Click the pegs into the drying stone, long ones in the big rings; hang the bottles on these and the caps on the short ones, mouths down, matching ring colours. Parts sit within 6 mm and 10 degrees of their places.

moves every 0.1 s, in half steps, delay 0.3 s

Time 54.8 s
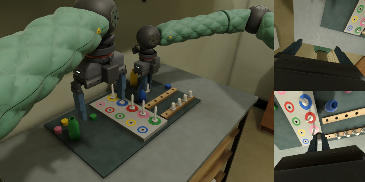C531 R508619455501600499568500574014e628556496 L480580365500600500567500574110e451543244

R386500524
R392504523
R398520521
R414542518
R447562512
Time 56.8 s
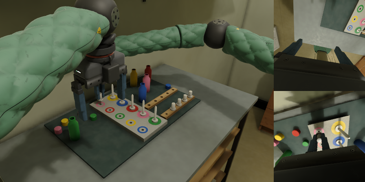C531 R460638465500600500568500574014e586567480 L480580365500600500567500574110e451543244

R503514500
R503518500
R503526500
R503530500
R503530500
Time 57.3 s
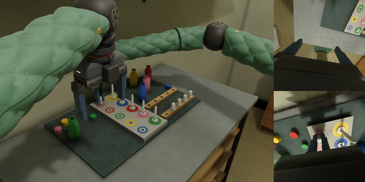C531 R460642465500600500568500574014e586569480 L480580365500600500567500574110e451543244

R504526501
R504514501
R504498501
R504494501
hold
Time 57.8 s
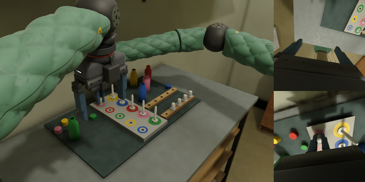C531 R460644465500600500568500574014e585571480 L481580365500600500567500574110e451543244

hold
hold
R504494501500500500519
hold
R503494500
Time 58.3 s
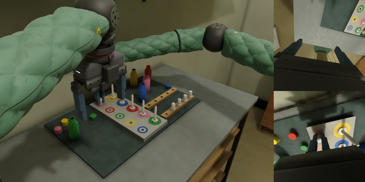C531 R460644465500600500568500574014e586570480 L480580365500600500567500574110e451543244

hold
R503494500
R503486500
R503470500
R508444499
